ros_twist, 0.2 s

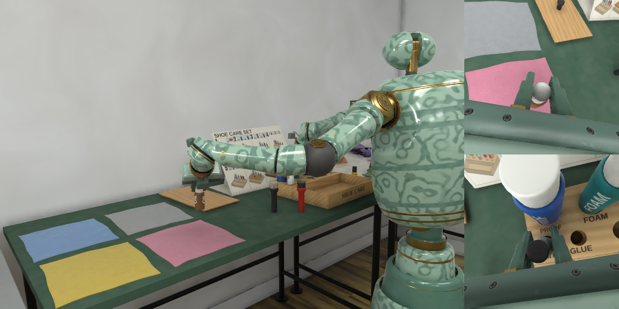R 516 139 104, 51 5 -86, 4 -100 -4, 27. L 394 663 165, 69 -32 -65, -42 -91 0, 23. Base. Camera -557 1256 466, 78 -60 -18, -61 -79 -3

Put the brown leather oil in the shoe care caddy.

right_twist: {linear: {x: 0.003, y: 0.002, z: -0.019}, angular: {x: 0.00, y: 0.00, z: 0.00}}
right_gripper: {position: 0.022}
left_twist: {linear: {x: 0.000, y: 0.000, z: 0.000}, angular: {x: 0.00, y: 0.00, z: 0.00}}
left_gripper: {position: 0.019}
cmd_vel: {linear: {x: 0.000, y: 0.000}, angular: {z: 0.00}}
